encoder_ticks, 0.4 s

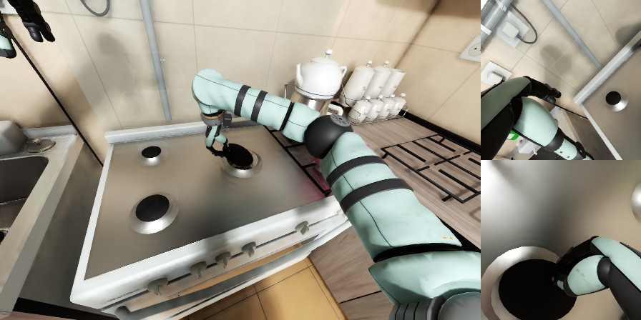R joints 100 44 -68 71 129 -126 13, 613 -182 57, -9 -70 -71, 17 69 -71, 1, tips 13 42 101, 18 55 105, 3 57 105. L joints 132 58 -66 86 131 -123 100, 562 116 345, 0 1 -100, -100 0 0, 81, tips 13 10 103, 18 -89 104, 3 -90 105. Torso joints 158. Camera 227 -34 401, 66 -33 -68, -37 -92 10
3188,2549,1279,2859,3511,613,2197,1,13,42,101,18,55,105,3,57,105,3552,2709,1299,3024,3538,644,3185,81,13,10,103,18,-89,104,3,-90,105,158

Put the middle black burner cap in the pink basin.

3212,2584,1277,2869,3555,586,2201,0,18,68,83,17,29,93,4,44,100,3552,2710,1299,3025,3538,645,3185,81,13,10,103,18,-89,104,3,-90,105,158
